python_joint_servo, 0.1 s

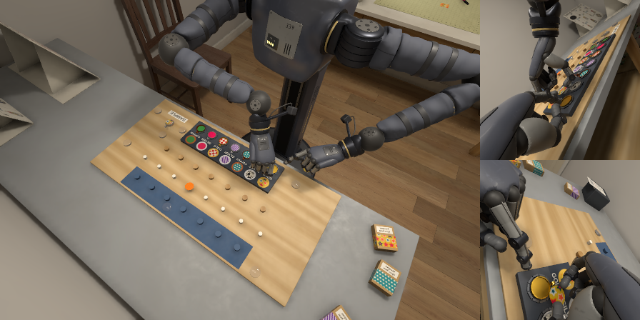R joints 81 0 -102 101 46 -60 63, 400 188 856, 0 -1 -100, 62 78 0, 11, tips 17 28 106, 18 64 108, 6 43 70, -10 41 62, -21 39 57. L joints 92 114 -137 137 -48 3 99, 310 281 851, 32 -25 -91, -73 56 -40, 0, tips 33 -78 94, 29 -110 121, 5 -40 64, -10 -37 59, -22 -38 54. Torso joints 663. Base. Camera 785 420 1582, -41 -36 -84, -67 74 1
right.servo_j([1.417, -0.007, -1.779, 1.758, 0.800, -1.046, 1.104])
right.gripper.move(0.011)
right.move_thumb(0.017, 0.028, 0.106)
right.move_index(0.018, 0.064, 0.108)
right.move_middle(0.006, 0.043, 0.070)
right.move_ring(-0.010, 0.041, 0.062)
right.move_little(-0.021, 0.039, 0.057)
left.servo_j([1.597, 1.984, -2.391, 2.395, -0.837, 0.060, 1.723])
left.gripper.move(0.000)
left.move_thumb(0.033, -0.078, 0.094)
left.move_index(0.029, -0.110, 0.121)
left.move_middle(0.005, -0.040, 0.064)
left.move_ring(-0.010, -0.037, 0.059)
left.move_little(-0.022, -0.038, 0.054)
torso.move(0.663)
base.move(0.000, 0.000, 0.000)

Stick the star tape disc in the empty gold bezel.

right.servo_j([1.361, -0.045, -1.751, 1.746, 0.769, -1.083, 1.075])
right.gripper.move(0.009)
right.move_index(0.018, 0.063, 0.107)
right.move_middle(0.006, 0.043, 0.071)
right.move_ring(-0.010, 0.041, 0.063)
right.move_little(-0.021, 0.039, 0.056)
left.servo_j([1.600, 1.981, -2.397, 2.394, -0.837, 0.056, 1.723])
left.move_index(0.029, -0.109, 0.121)
left.move_middle(0.005, -0.041, 0.064)
torso.move(0.664)
